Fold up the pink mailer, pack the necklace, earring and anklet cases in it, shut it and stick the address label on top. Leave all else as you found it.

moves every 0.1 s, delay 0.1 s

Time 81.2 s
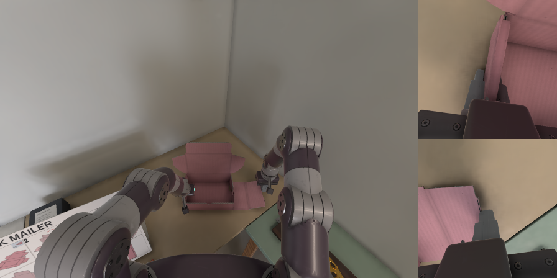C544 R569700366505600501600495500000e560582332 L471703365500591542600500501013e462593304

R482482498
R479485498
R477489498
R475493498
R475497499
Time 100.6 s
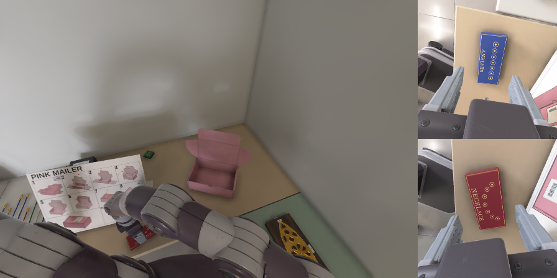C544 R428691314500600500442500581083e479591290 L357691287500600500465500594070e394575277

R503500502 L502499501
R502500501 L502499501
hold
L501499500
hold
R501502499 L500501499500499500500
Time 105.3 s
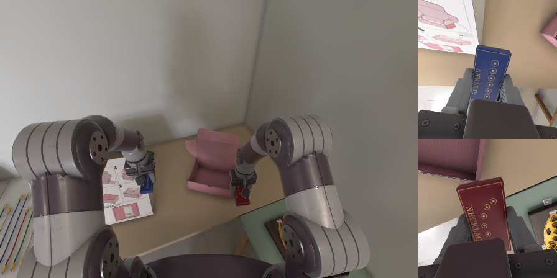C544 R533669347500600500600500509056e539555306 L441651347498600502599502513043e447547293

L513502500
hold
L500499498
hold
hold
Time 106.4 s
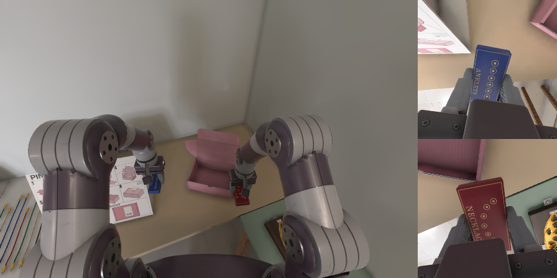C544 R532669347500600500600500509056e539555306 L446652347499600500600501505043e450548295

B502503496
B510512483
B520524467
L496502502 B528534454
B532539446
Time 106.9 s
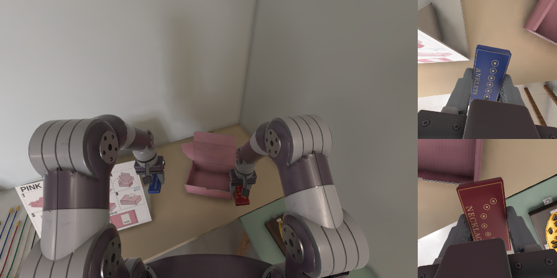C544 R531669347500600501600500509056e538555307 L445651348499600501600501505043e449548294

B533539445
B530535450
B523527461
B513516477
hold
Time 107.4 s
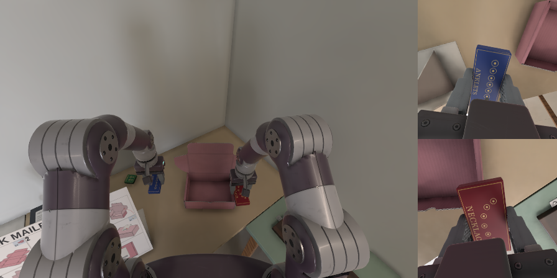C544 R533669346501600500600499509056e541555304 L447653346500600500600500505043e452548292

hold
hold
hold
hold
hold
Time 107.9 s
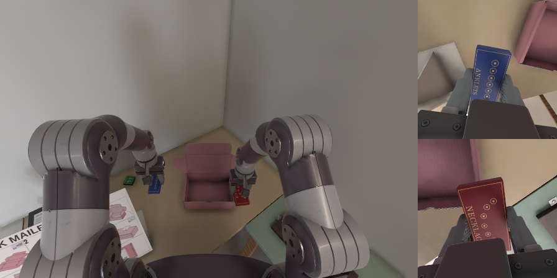C544 R532669347500600500600500509056e538555306 L446652347499600500600501505043e450548295

hold
hold
R501499498
hold
L508505503
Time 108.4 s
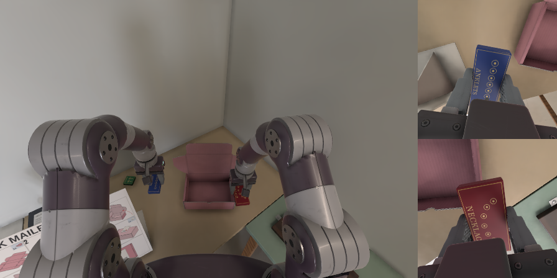C544 R532669347500600500600500509056e539555306 L446652347499600500600501505043e450548295

L526518510500501500500
L539527514
L544529516501502499500
L544530517501502499500
L543530516
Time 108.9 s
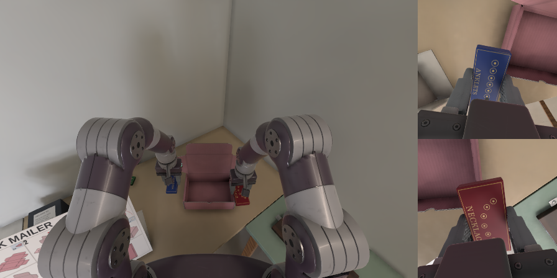C544 R532669347500600500600500509056e539555306 L463664354499600500600501502043e457555305

L544530516501501499500
L544530516501502499500
L535524513
L518511506
hold
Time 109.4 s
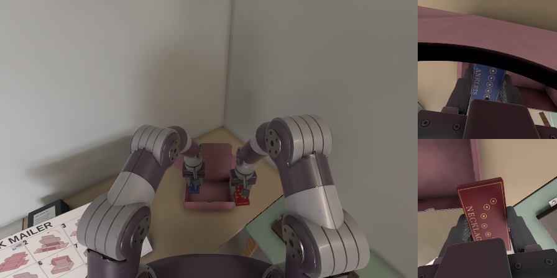C544 R532669346500600500600500509056e538555305 L484679362499600499600501500043e470570317

hold
L499499499
hold
hold
L499499500
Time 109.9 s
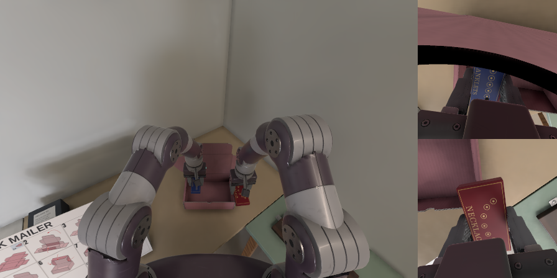C544 R532669346500600500600500509056e539555306 L484680362500600500600500500043e470571317

L499499500
hold
hold
L500516498
L500532498500500499500
L500537499
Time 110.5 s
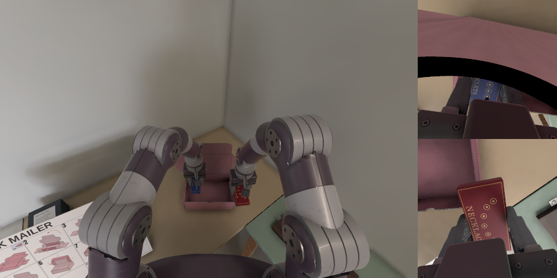C544 R532669347500600500600500509056e539555306 L484682362500600500600500500043e471573319

L500535499
L500529498
L500523498
L500518499
L500513499
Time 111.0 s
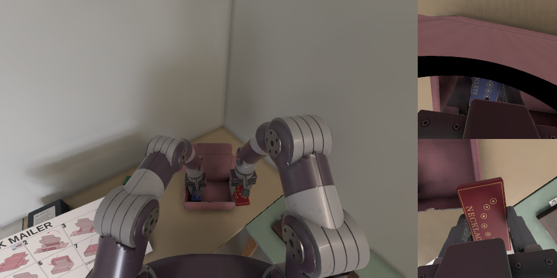C544 R532669346500600500600500509056e538555306 L484700362500600500600500500043e472585324

L500507499
hold
hold
L499501499500500500513
hold
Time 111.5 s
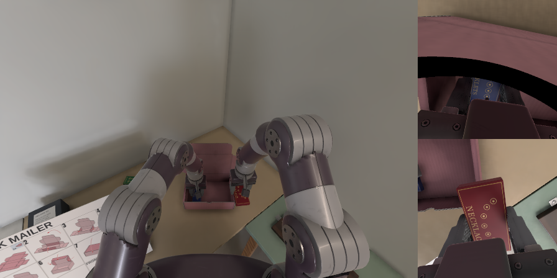C544 R532669347500600500600500509056e538555306 L485704362500600500600500500043e473588326

hold
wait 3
L500499499
hold
L500499498
hold
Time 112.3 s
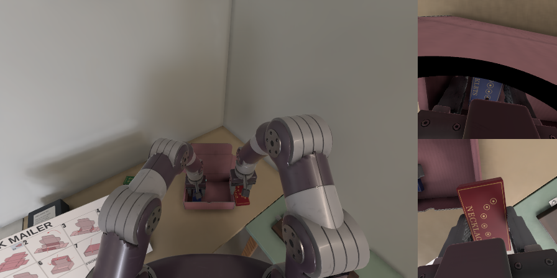C544 R532669346500600500600500509056e538555306 L484704362500600500600500500056e473589325

hold
hold
L501475500
L502451500
L501443499
R497500501 L496446498500501500500
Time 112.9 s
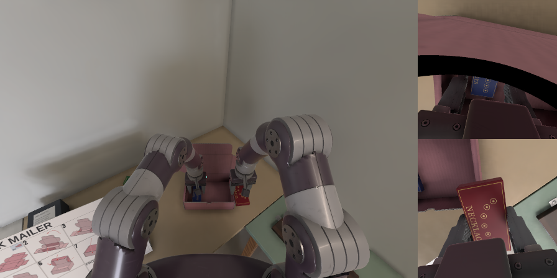C544 R532669346500600500600500509056e538555305 L485694362500600500600500500056e472580322

R483509514500503500500 L478461497501501500500
R468519528500505500500 L459479495501502500500
R461524534501506500500 L448494495502502500500
R463523532501506501500 L444503495502502500500
R478513519 L445507493502502500500
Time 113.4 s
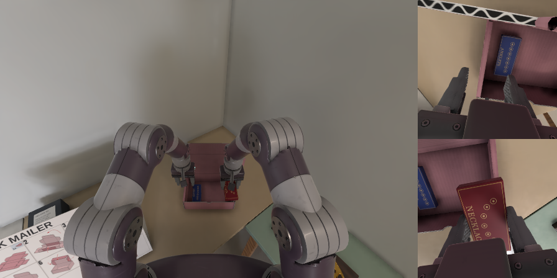C544 R521677357501600499600499503056e531564315 L470677360501600503600499497056e462566315

R493503505 L446507493503502501500
L446507496503502501500
L445508501503502501500
L445509509503503501500
L447509516503503501500
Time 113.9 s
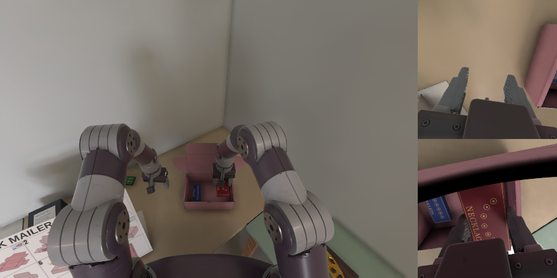C544 R515680362500600500600500500056e528569318 L440682359502600508600499493056e444567315

L449508522503502501500
L450507525503502501500
L451507525504502501500
L451508526504502501500
L451508527504502501500
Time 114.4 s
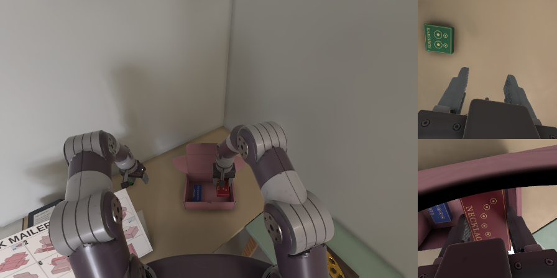C544 R516680362500600500600500500056e529569318 L412687371503599513599499488056e428578320

L455507525503502501500
L472504514502501501500
L491500504
hold
L501498499
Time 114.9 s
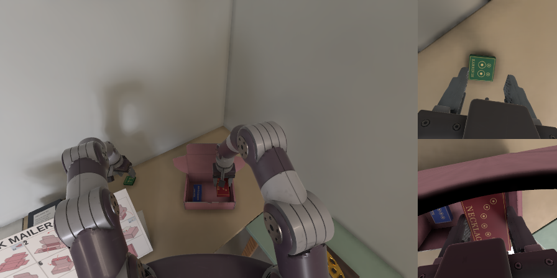C544 R516680361500600500600500500056e529569318 L394690381503599516599499486056e419590323

hold
hold
R501516499 L497511500501497500519
R501532499 L494523500501494500500
R501537500500501500500 L494525501500495500500
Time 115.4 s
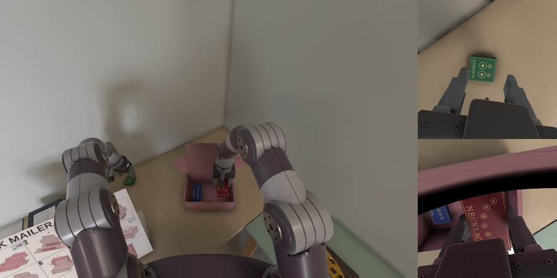C544 R516683362500600500600500500056e528571320 L393692381502598517599500488058e418592324

R501535500 L497520500500497500500
R501529499 L500516499
R501522498 L501513499
R501517498 L501506499
R501513499
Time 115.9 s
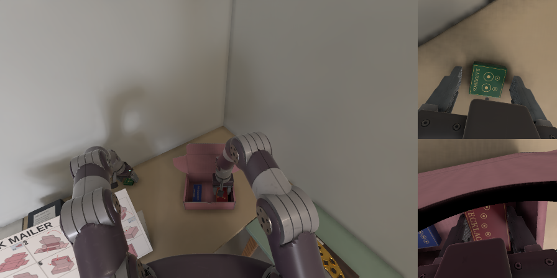C544 R516701361500600499600500499056e526584326 L391703382502598517600499493075e416602325

R501507499
hold
hold
hold
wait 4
R501502500501500500513 L502499500500500500463
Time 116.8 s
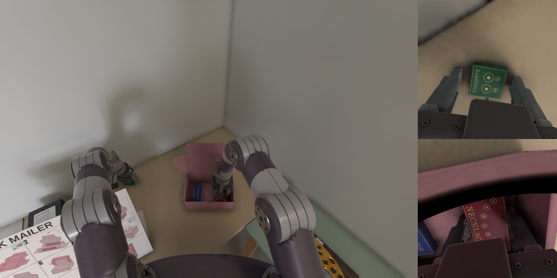C544 R516704362500600500600500499056e526587327 L391704382502598518600500493075e416602325

hold
L501498499
R501499499500500500500
hold
hold
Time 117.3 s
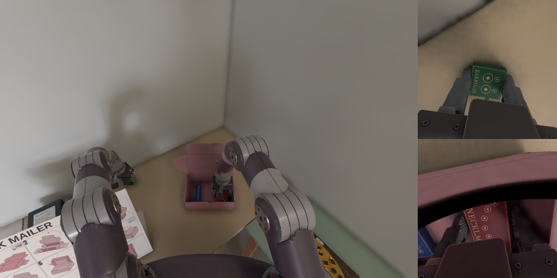C544 R516705361500600500600500499069e526587327 L391704382502598517600500493048e416602325

L501499499
hold
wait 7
R501496499 L502495499
R500480499 L508475496
R499462499500499500500 L518456493500502501500
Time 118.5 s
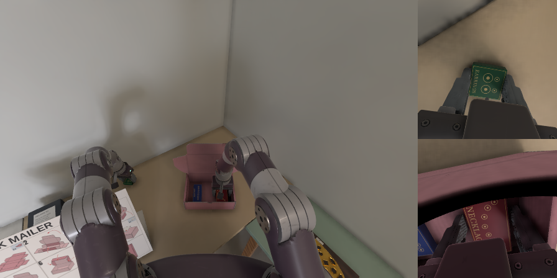C544 R516704361500600500600500499069e526587326 L392702381502598517600500493048e416601325

R499455498 L535458488500505501500
R498454498 L549472483499508500500
R497455499 L556480481499511499500
R500457500502498501500 L557483481499514499500
R519465498514490502500 L557484479499517499500
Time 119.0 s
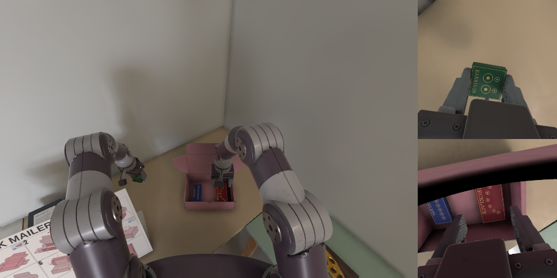C544 R514679362500600501600500501069e528570318 L415685374503598518598501479048e428579320

R536474495525483503500 L555486479499520499500
R532482495522486502500 L540490483500516499500
R518490496513492500500 L523494490500510499500
R510494499509495499500 L514498495499507499500
R512495500508496497500 L512498496499507500500
